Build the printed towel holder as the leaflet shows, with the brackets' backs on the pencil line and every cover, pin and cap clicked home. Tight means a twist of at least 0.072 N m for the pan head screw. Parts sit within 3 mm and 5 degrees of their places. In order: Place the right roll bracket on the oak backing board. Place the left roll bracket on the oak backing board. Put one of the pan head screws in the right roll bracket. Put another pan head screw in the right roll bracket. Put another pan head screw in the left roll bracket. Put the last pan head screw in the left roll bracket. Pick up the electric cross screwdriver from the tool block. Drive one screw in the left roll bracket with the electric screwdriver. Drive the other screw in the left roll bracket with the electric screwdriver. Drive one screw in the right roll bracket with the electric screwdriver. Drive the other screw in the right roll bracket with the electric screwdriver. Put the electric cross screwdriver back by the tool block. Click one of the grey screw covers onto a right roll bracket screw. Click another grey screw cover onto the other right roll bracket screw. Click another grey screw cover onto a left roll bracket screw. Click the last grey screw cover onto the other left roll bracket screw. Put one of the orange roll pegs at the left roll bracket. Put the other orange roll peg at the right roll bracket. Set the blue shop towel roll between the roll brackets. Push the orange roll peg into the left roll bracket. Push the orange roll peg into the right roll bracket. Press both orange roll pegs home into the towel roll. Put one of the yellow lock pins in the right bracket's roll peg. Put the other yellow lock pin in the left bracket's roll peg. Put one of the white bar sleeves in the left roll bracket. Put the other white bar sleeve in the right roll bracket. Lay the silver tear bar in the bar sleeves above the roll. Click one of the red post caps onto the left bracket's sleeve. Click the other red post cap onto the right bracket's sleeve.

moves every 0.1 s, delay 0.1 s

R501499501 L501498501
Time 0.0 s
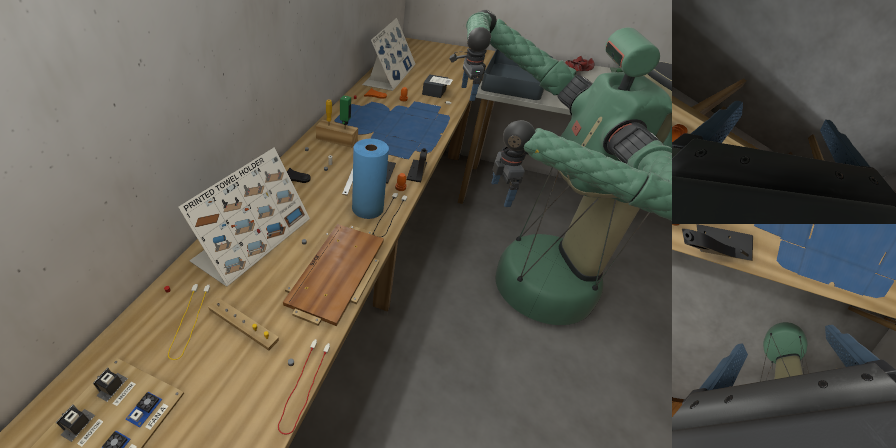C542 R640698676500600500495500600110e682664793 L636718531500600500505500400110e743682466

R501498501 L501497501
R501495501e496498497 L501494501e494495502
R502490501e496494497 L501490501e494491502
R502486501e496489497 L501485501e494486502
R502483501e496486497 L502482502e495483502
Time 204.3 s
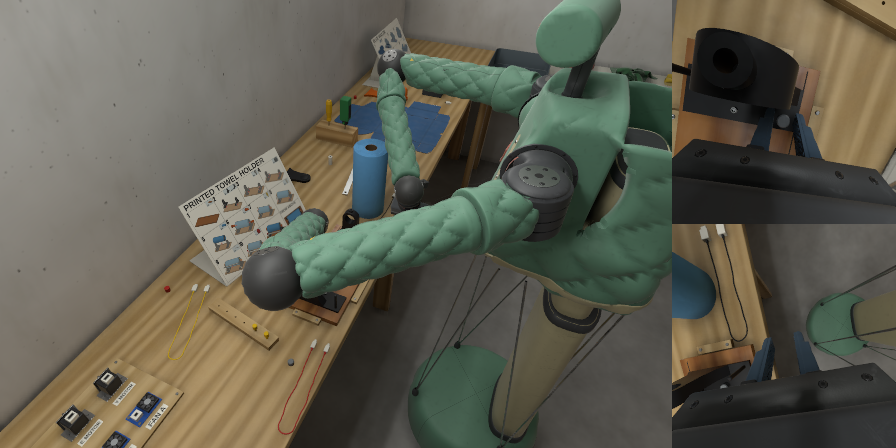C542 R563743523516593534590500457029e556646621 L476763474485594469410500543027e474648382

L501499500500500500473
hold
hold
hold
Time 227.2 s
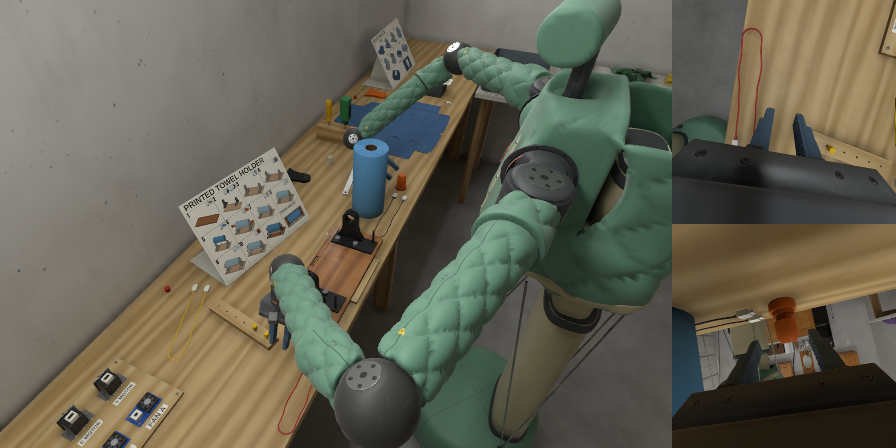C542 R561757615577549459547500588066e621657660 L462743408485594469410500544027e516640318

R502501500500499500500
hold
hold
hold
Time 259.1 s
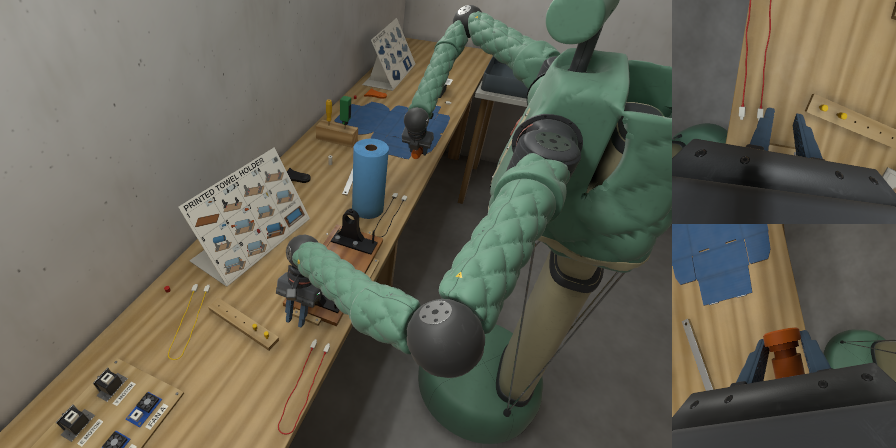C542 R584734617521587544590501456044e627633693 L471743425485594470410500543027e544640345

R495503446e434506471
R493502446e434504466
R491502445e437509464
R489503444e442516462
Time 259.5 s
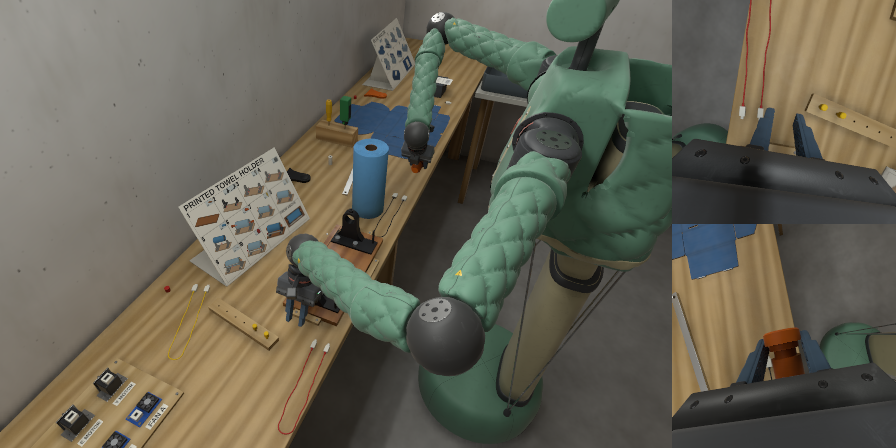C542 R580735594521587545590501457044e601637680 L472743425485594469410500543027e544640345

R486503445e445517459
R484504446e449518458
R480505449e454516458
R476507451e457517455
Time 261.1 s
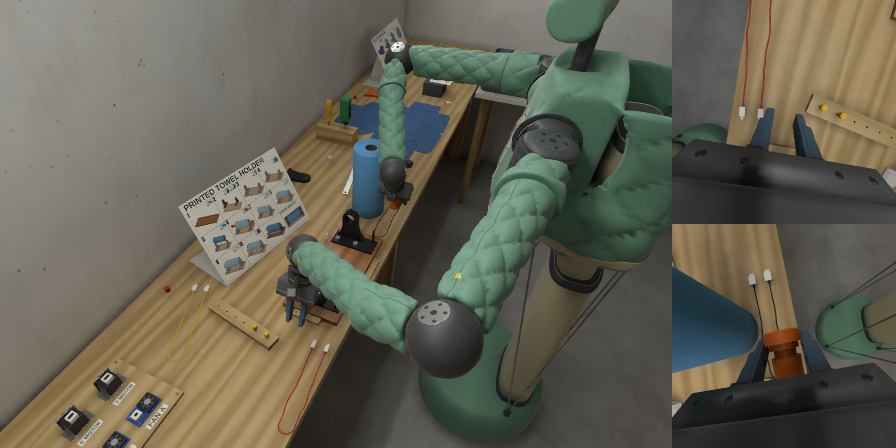C542 R556741553521587544590500457044e565648645 L472743425485594470410500543027e544640345

hold
hold
hold
R479502496
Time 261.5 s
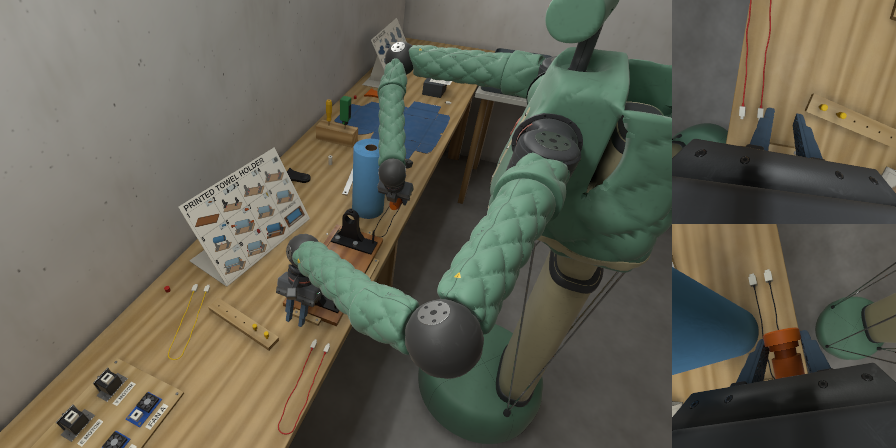C542 R556742554521587544590500457044e565648645 L472743425485594469410500543027e544640345

R456506492
R447507497
R449506504
R457504510
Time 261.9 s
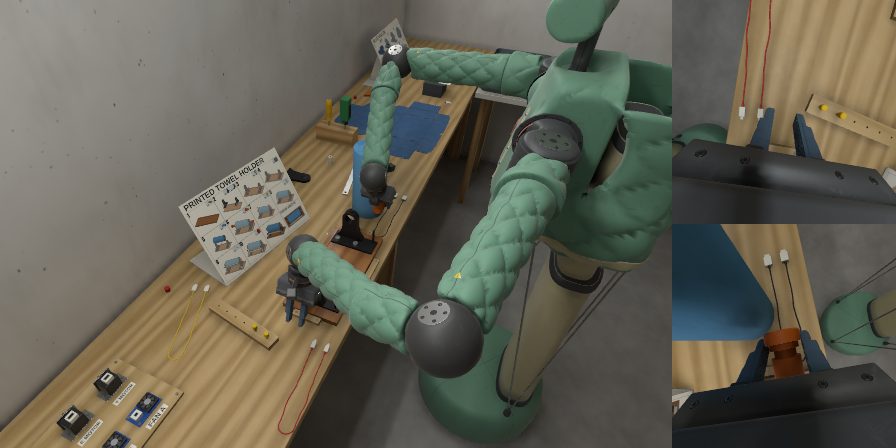C542 R536745553522587544590500456044e561649640 L471744425485594470410500543027e544640345

R468502512
R478500510
R486499507
R493499503
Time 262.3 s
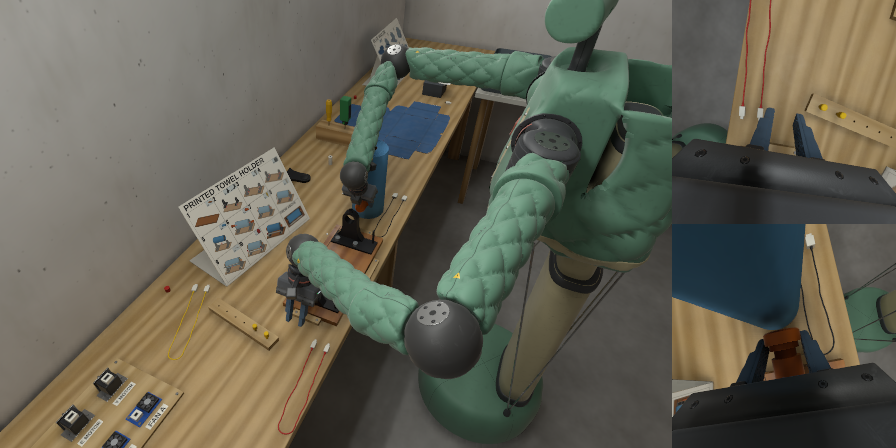C542 R525746557521587544590500456044e560648639 L472743426485594469410500543027e544640345

hold
hold
hold
hold
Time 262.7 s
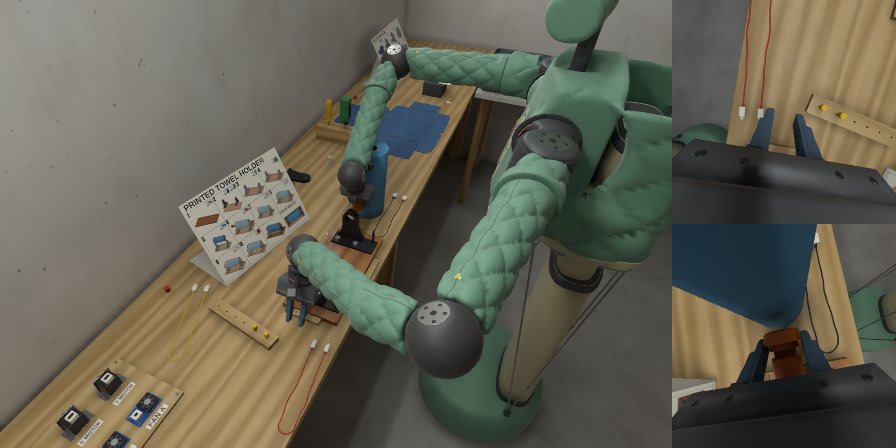C542 R524746557521587544590500457044e560648639 L472743425485594469410500543027e544640345

hold
hold
R502498501
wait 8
R498499493
R495499485
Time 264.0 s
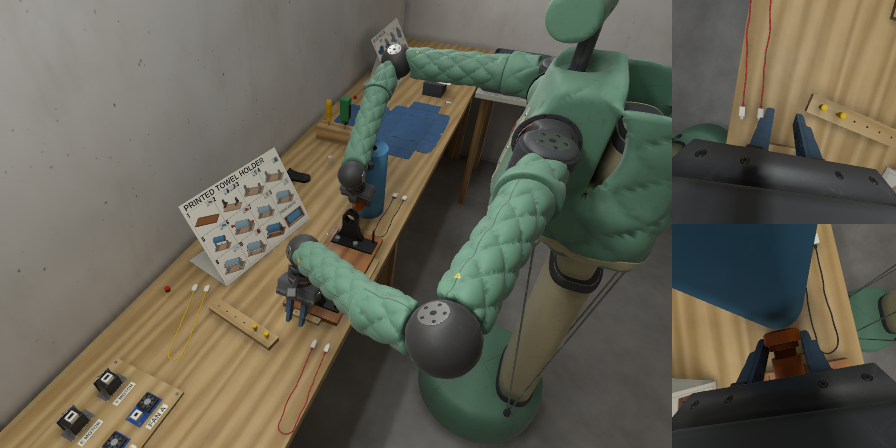C542 R524746556521587544590500457044e560648639 L472743425485594469410500543027e544640345

R493499481
R493499484
R495499487
R497499490499500501500
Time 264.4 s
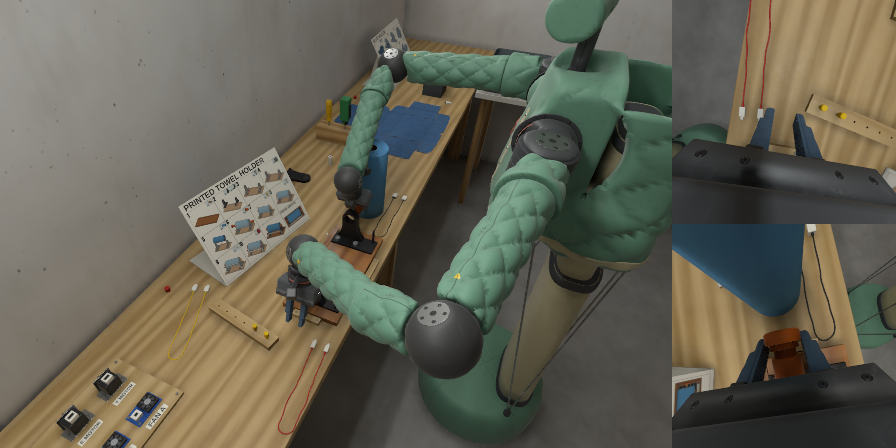C542 R521746549521587544590500456044e556650632 L472744425485594470410500543027e544640345

R498499492
R497498492
R497498492
R498499492
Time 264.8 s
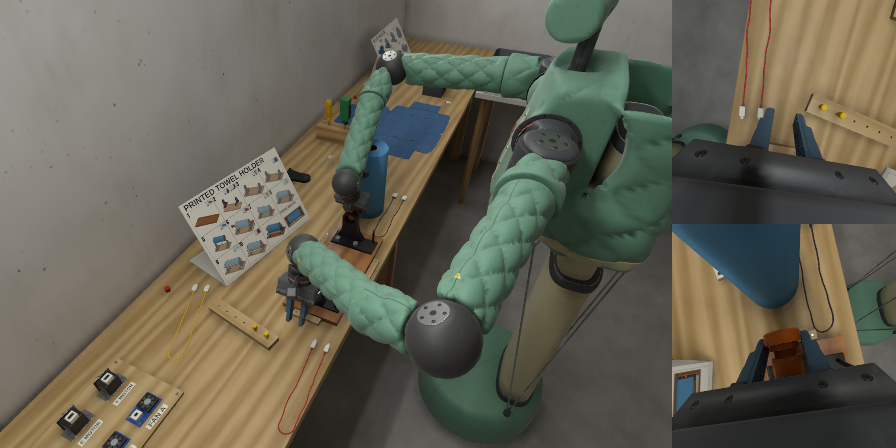C542 R519746545520588544590501457044e555651629 L472743426485594469410500543027e544640345

R498499493
R499498495500500500518
R500498497
hold
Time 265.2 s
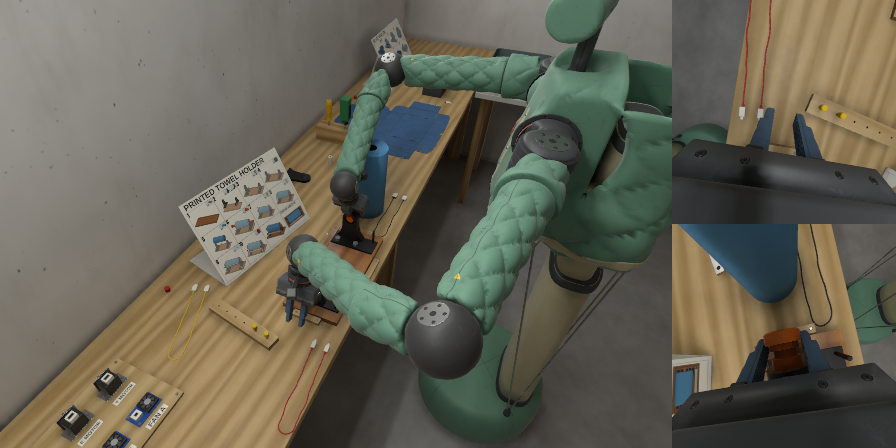C542 R518746543521588544590500457053e554651627 L472743425485594470410500543027e544640345

hold
hold
hold
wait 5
R499489496
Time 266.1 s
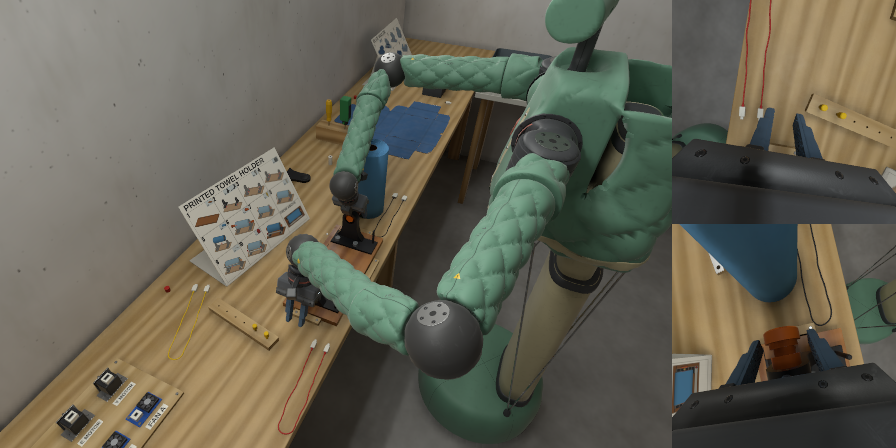C542 R518746543521588544590500457062e554651627 L472743425485594469410500543027e544640345

R497478491
R496467488499500500500
R497464490498500501500
R498463495497500502500
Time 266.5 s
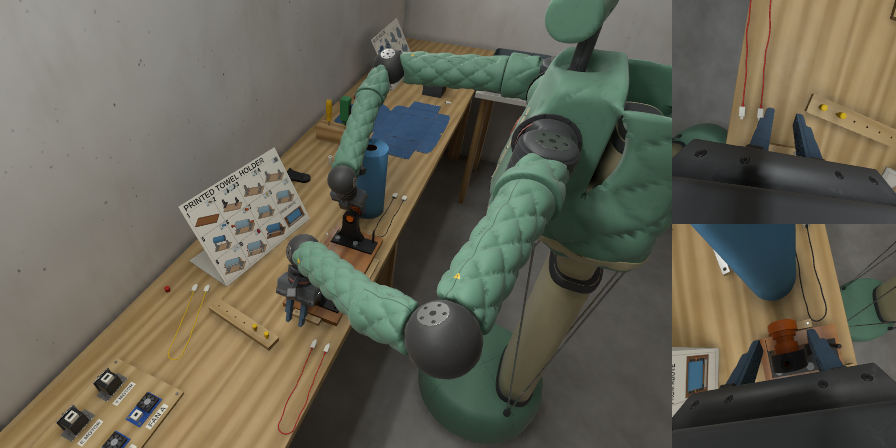C542 R516734538520588542590500457062e552645626 L472743425485594470410500543027e544640345

R499466500496500502500
R500474502497500501500
R501483502498500501500
R501491501
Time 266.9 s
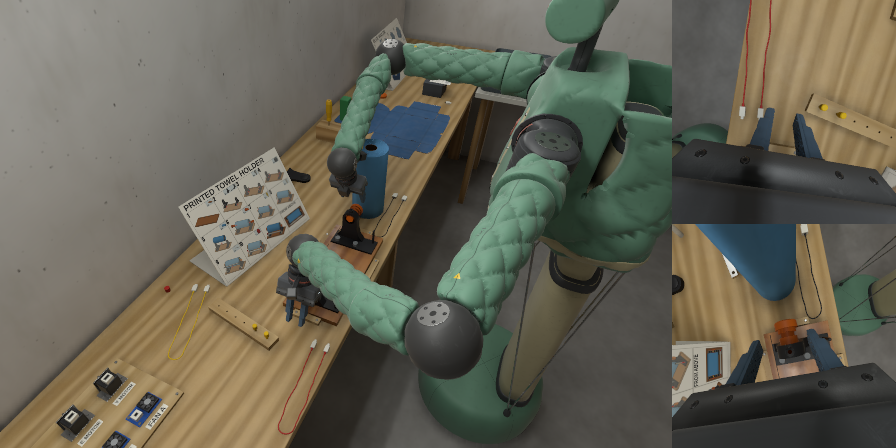C542 R515724538518590539590500457062e554640629 L472743426485594469410500543027e544640345

R501496500
hold
hold
hold
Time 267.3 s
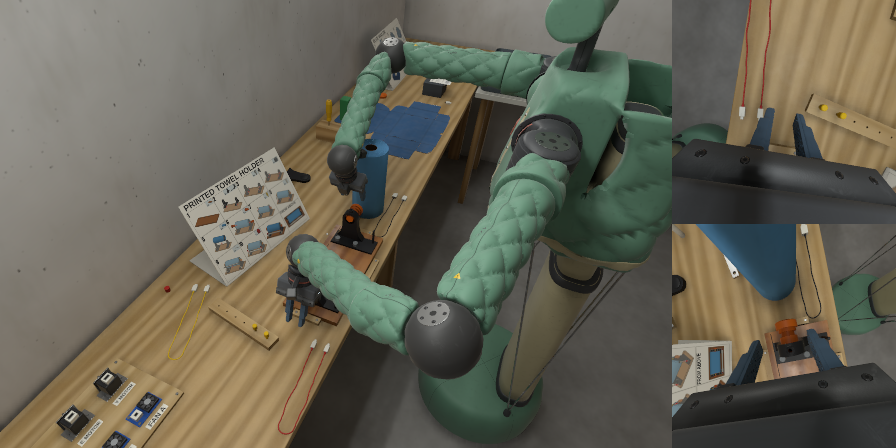C542 R515723538518590539590500457062e554639629 L472743425485594470410500543027e544640345

B498503500
B493510500
B488518499
B484525499
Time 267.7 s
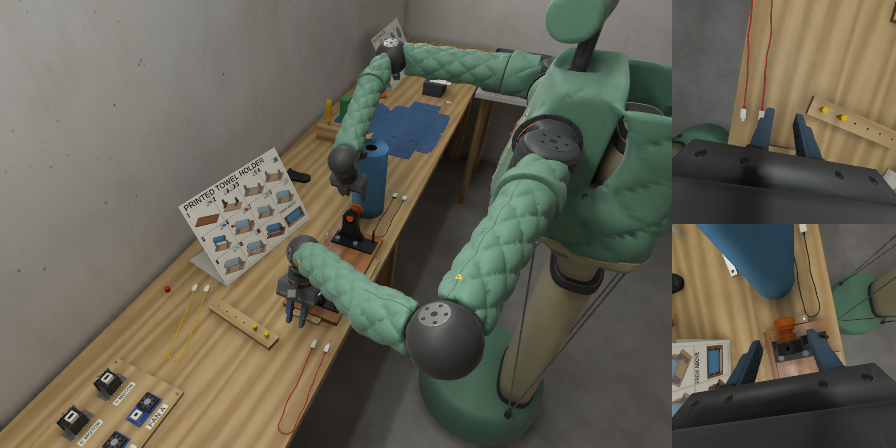C542 R516723535518591538590500456062e555639625 L472743422485594469410500544027e545640340

B481530500
B478536501
B475540501
B473542500
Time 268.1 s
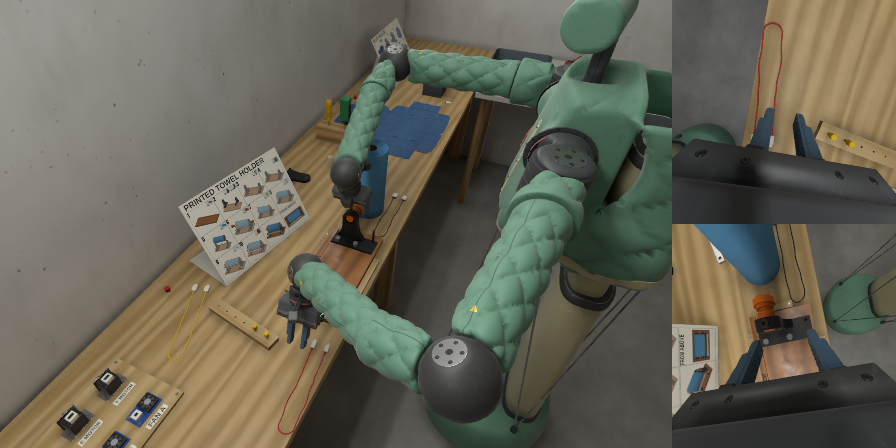C542 R518723517518590539590501457062e556639608 L474744404485594470410500543027e547640324

B472543500
B474541501
B475541501
B476538501
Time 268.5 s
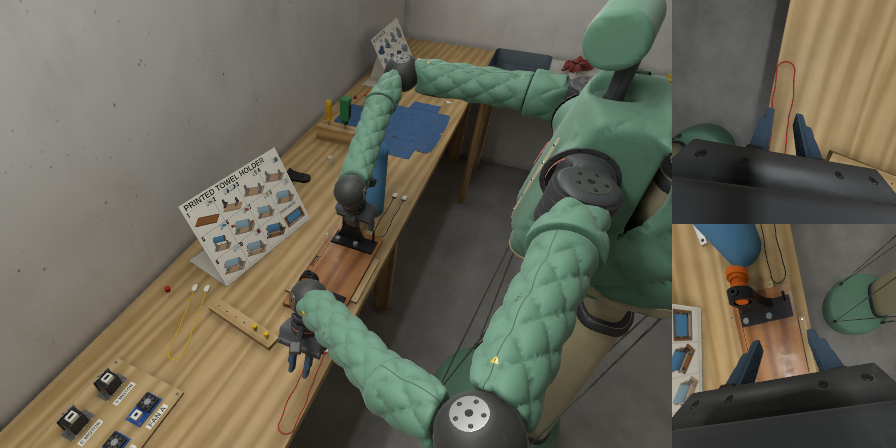C542 R520723496518591539590501457062e559639587 L477743383485594469410500543027e549640303

B480532500
B483526501
B488519500
B492513500
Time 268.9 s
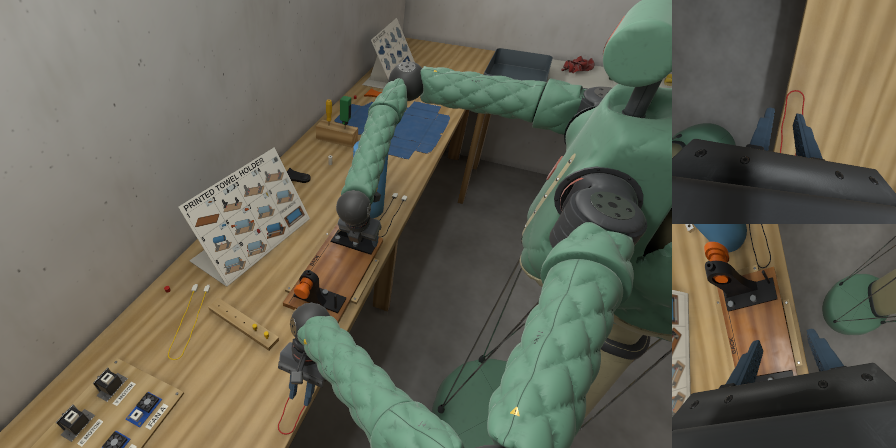C542 R522723482518590539590501457062e561639574 L478744369485594470410500543027e550640290

hold
hold
R502498503
R503494512499504501500
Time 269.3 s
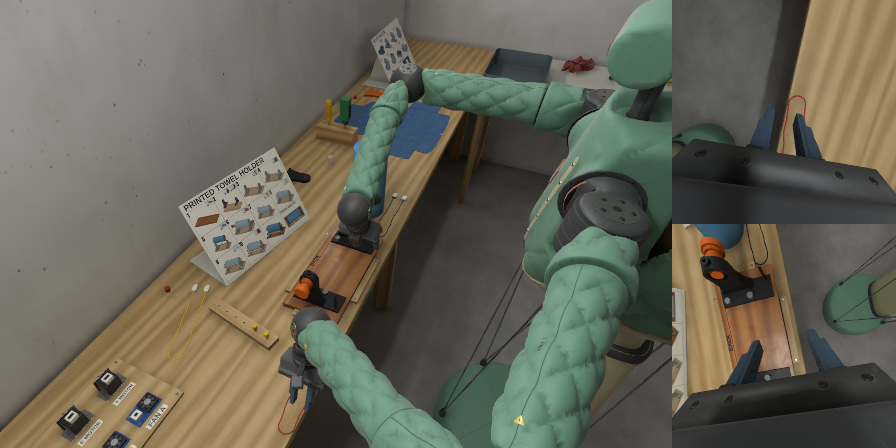C542 R522723482518591538590500457062e561639573 L478743369485594469410500543027e550640288

R503488522497509502500
R504482535495513503500
R506478544494516504500
R506475551494518504500
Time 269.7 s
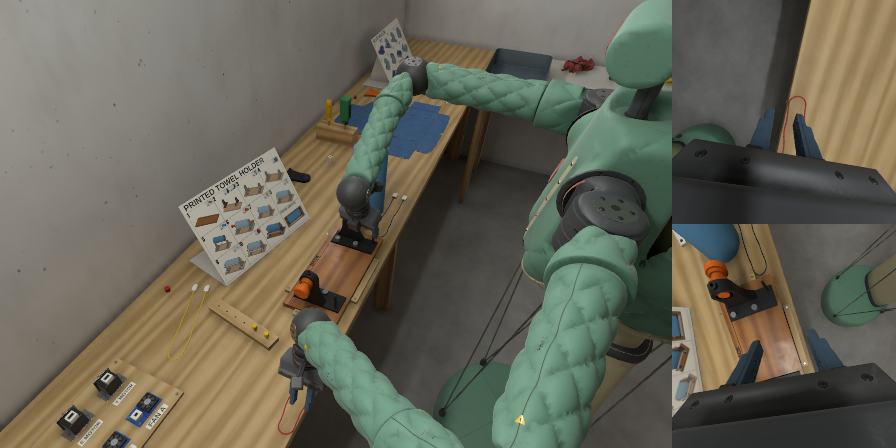C542 R523717495520593529581501442062e571637589 L478743368485594470410500543027e550640288

R506475550495517504500
R506475548495517505500
R506474548495517505500
R506475547495517505500
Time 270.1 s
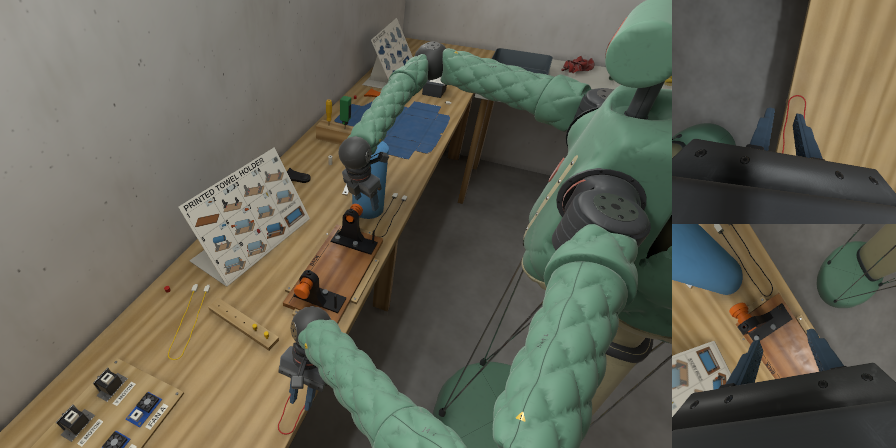C542 R525707516519597517564501423062e588634608 L478743368485594469410500543027e550640288

R506476548496517506500e539492532
R506476550497518506500
R507476550497518506500
R507479550497517507500
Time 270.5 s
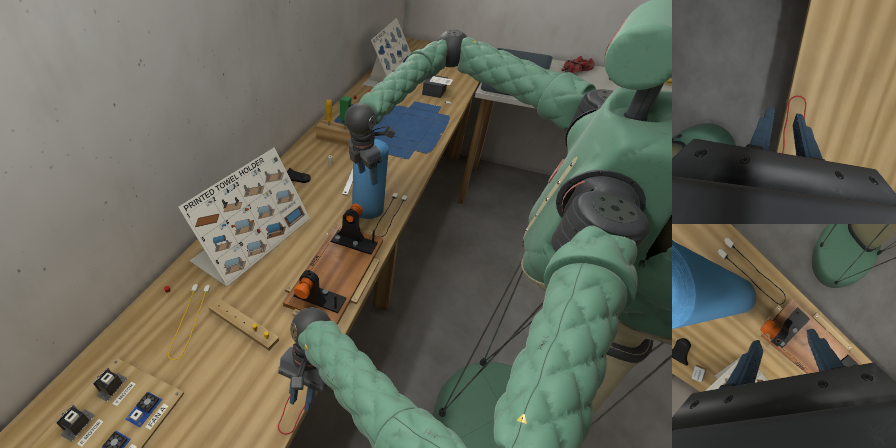C542 R527697536514599507542501409062e608630623 L478743368485594470410500543027e551641288

R507481552497517507500
R507484552498517507500e542498522
R506489549499516506500e539498519
R505495543499514506500
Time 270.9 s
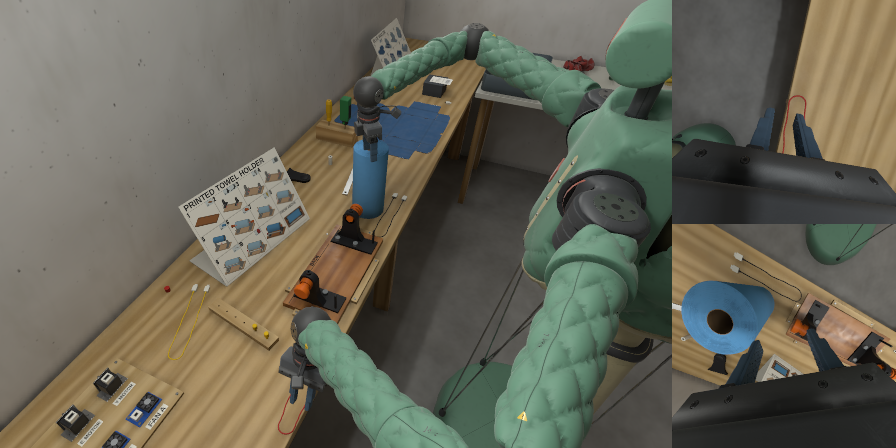C542 R529691558505600502519501402062e628629634 L478743368485594469410500543027e550640288

R506502534499511504500 L501499500
R504503525500508503500
R503502517500505502500
R502500508
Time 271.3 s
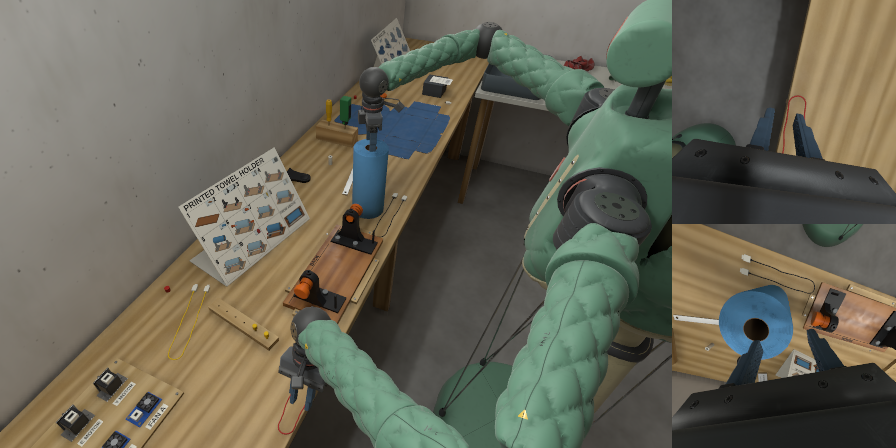C542 R531692569500600500507500400062e637631637 L478743368485594469410500543027e550640288

hold
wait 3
R502499500
R502499499
hold
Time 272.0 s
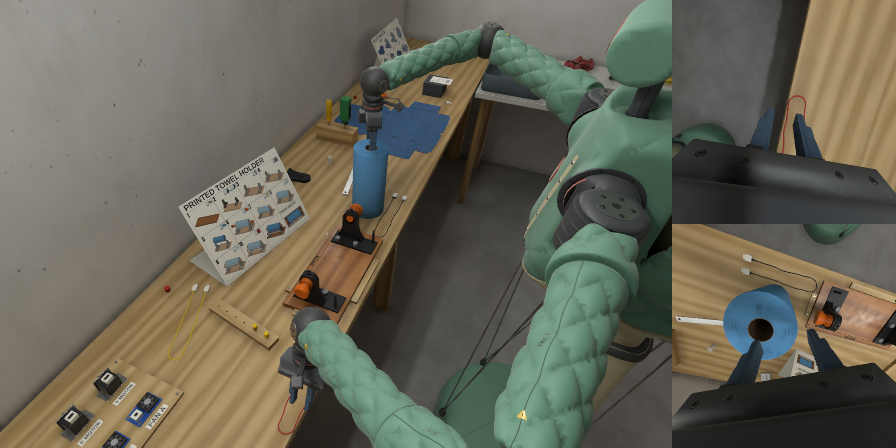C542 R531692569500600500506500400062e638631637 L478743368485594469410500543027e550640288

hold
hold
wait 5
R504508500
R506517500
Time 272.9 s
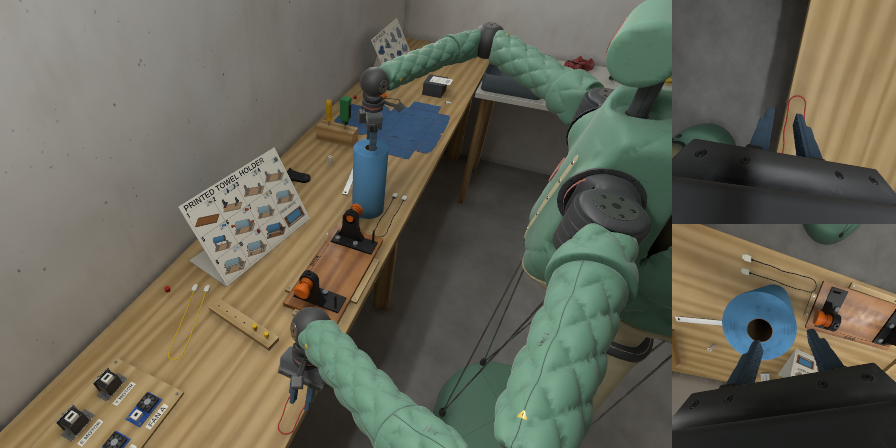C542 R531692569500600500506500400062e638631637 L478743368485594469410500543027e550640288

R506523500
R504522501
R503521500e495508499
R502519500
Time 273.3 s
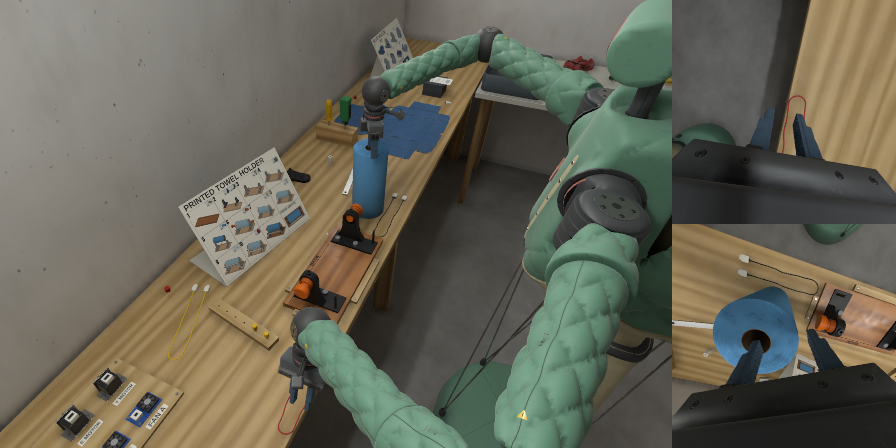C542 R532702569500600500506500400062e638635638 L478743368485594469410500543027e550640288

R502515500
R502510501
R501504501
hold
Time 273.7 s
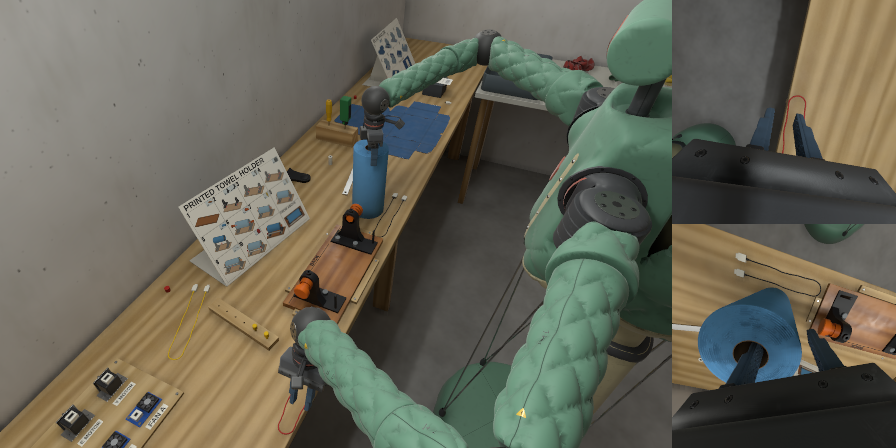C542 R532708569500600500506500400062e638637638 L478743368485594469410500543027e550640288

hold
R502499500
R502499500500500501494
hold
hold
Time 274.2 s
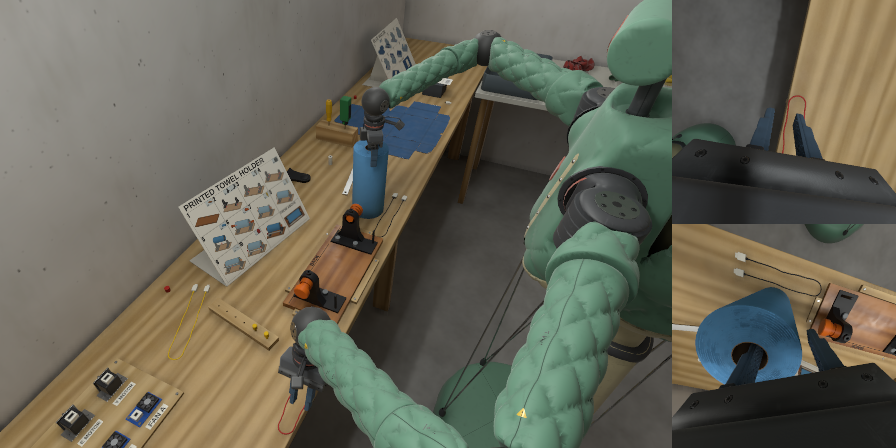C542 R532708569499600500506500400062e638637638 L478743368485594469410500543027e550640288

R501499501500500500494
hold
R502499500500500500494
hold
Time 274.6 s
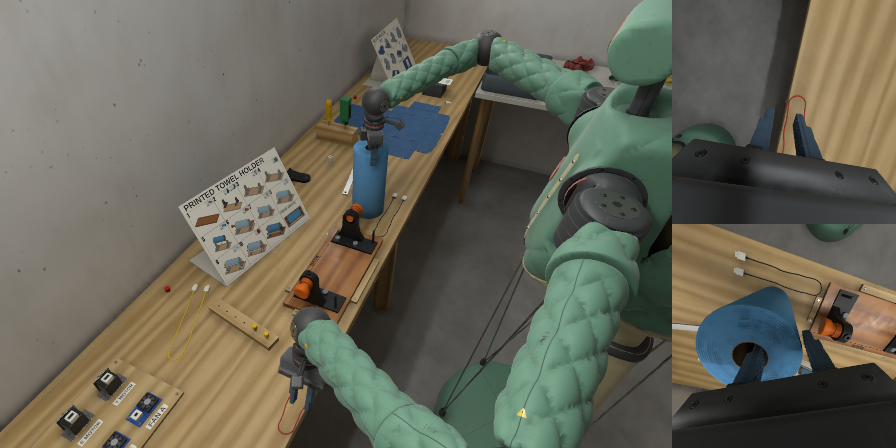C542 R532708569499600500506500400045e638637638 L478743368485594469410500543027e550640288

R502499500500500500494
hold
hold
hold
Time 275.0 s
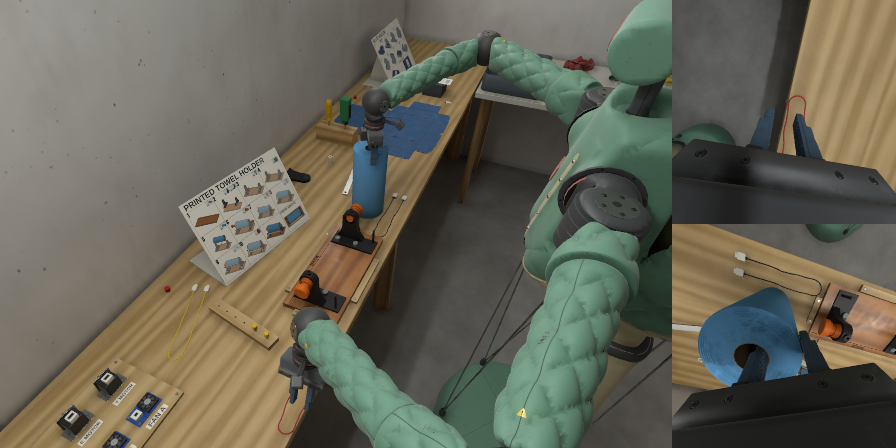C542 R532708569500600500506500400041e638637638 L478743368485594469410500543027e550640288

R501498501500500500494
hold
R502498501500500500504
R502499500
R502499500500500500504 L501497501500500501500
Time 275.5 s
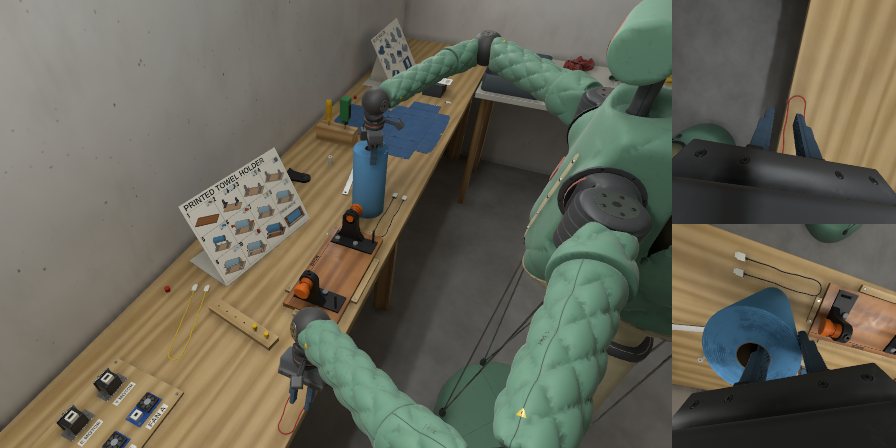C542 R532708569500600500506500400039e638637638 L478743368485594469410500543027e550640288

L497491507497502504500
R501499501500500500504 L492484514495504508540
R501499501 L489481523493507511540
L487482531492509514540
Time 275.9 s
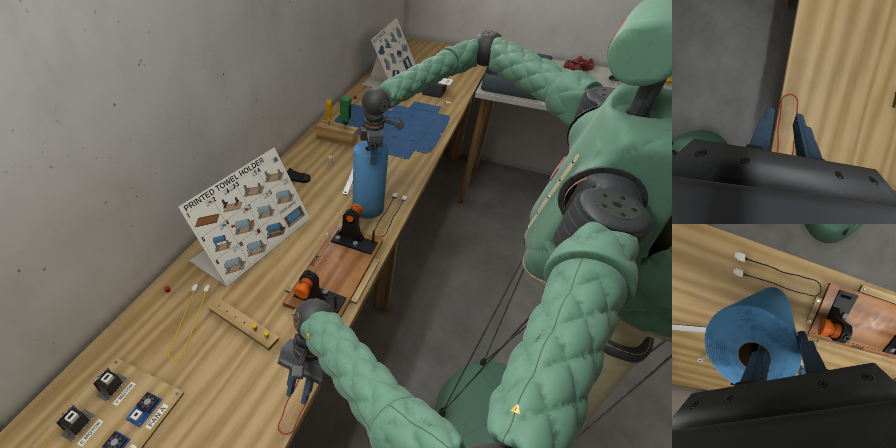C542 R532708569500600500506500400038e638637638 L475738374474590465413494548027e546639291

R502499501500500501504 L487485538493509516540
L490487543496509517540
L493489546498510518540
R501499500 L496491550500510517540
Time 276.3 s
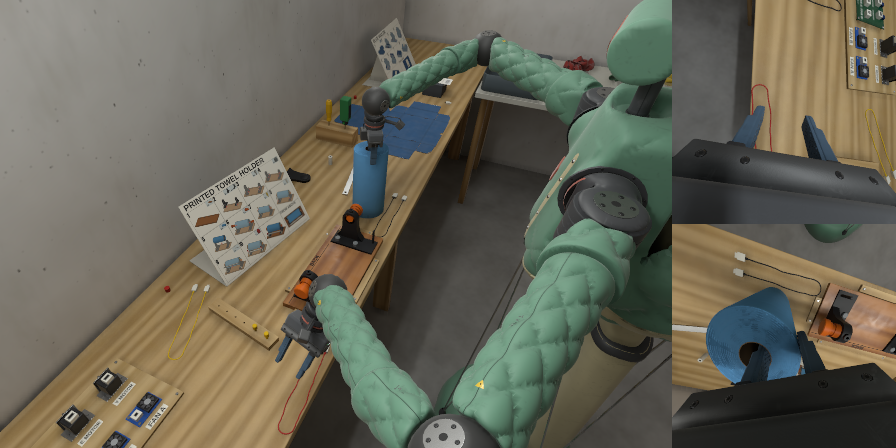C542 R532708569500600500506500400037e638637638 L470734391449578464423478561071e535639301

L500492555502511517539e465502536
R501497500 L504494557504511517500
R502487500 L508495558506510517500
R503474499499501500504e497489499 L513496558508509515500e469510540
